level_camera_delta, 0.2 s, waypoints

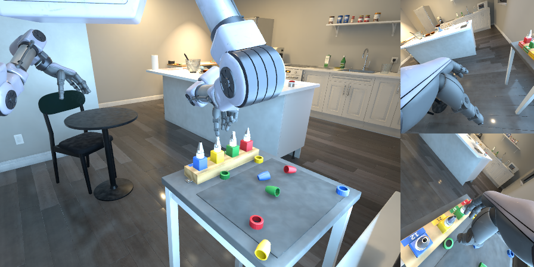R 80 306 820, -1 100 0, 51 0 86, 49, tips 15 15 125, 23 79 125, 5 79 125, -11 40 66, -27 37 59. L -523 201 963, 29 95 -13, -49 3 -87, 96, tips 15 12 123, 26 -105 124, 5 -106 125, -16 -106 122, -40 -102 103. Base. Camera 1347, 0 37 93, 100 -1 0

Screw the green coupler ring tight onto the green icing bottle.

R514522479500537499501t500500500i500500500m500500500r500500499l500500500 L500500500 B500500500
